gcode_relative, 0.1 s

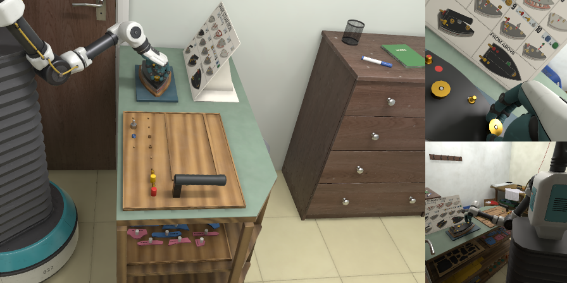R 548 -303 71, 1 1 -100, 80 -60 0, 14, tips 11 32 123, 24 59 125, 6 63 126, -10 43 56, -22 42 51. Base. Camera -529 -1423 979, 64 47 -61, 67 -73 13

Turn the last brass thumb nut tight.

G91 G1 X0.0 Y0.0 Z0.0 A0.0 B0.0 C0.0 S0.0
